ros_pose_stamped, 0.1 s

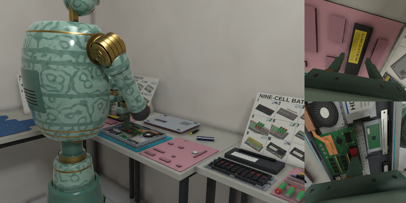R 347 18 39, 1 0 -100, -100 2 -1, 0. L 469 289 51, 0 0 -100, 100 0 0, 63. Base. Camera -538 -1045 506, 70 68 -22, 70 -71 1
right_pose: {position: {x: 0.3474, y: 0.0178, z: 0.0394}, orientation: {x: -0.700, y: 0.714, z: -0.002, w: 0.001}}
right_gripper: {position: 0.0000}
left_pose: {position: {x: 0.4685, y: 0.2894, z: 0.0508}, orientation: {x: 0.706, y: 0.708, z: -0.001, w: 0.002}}
left_gripper: {position: 0.0632}
base: {forward: 0.0000, left: 0.0000, turn_left: 0.000}

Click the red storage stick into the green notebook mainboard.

right_pose: {position: {x: 0.3478, y: 0.0180, z: 0.0355}, orientation: {x: -0.700, y: 0.714, z: -0.002, w: 0.001}}
left_pose: {position: {x: 0.4684, y: 0.2892, z: 0.0508}, orientation: {x: 0.706, y: 0.708, z: -0.001, w: 0.002}}
